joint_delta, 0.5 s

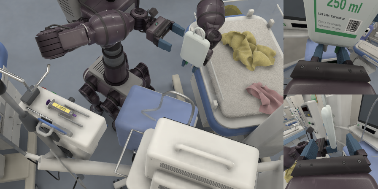R joints 145 76 -108 129 -140 68 -79, 541 -160 730, 100 1 0, 1 -100 0, 83. L joints 113 37 -94 76 -142 -34 -103, 627 -161 634, -1 -100 0, -100 1 0, 39. Torso joints 295. Camera 829 -775 1507, -28 39 -88, 80 60 1

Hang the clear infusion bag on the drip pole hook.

R456457488405465442499491 L500501501501500501499491
